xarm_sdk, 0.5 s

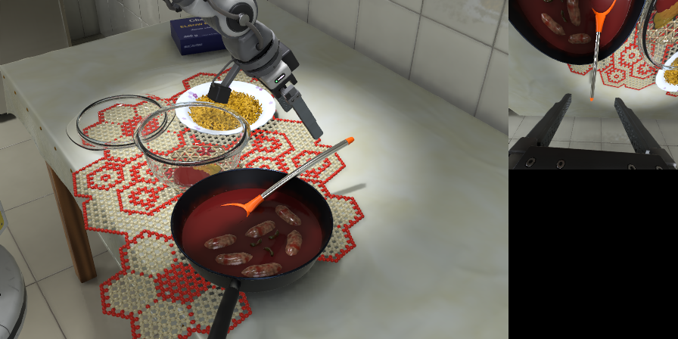R 526 369 189, 40 32 -86, -62 78 0, 80. Camera 601 -445 718, -14 77 -62, 98 18 0
arm.set_servo_cartesian([526.4, 369.2, 188.8, 179.8, 30.9, -141.7])
arm.set_gripper_position(846)

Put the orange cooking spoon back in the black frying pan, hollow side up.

arm.set_servo_cartesian([523.5, 366.8, 200.5, 180.4, 30.7, -141.4])
arm.set_gripper_position(850)
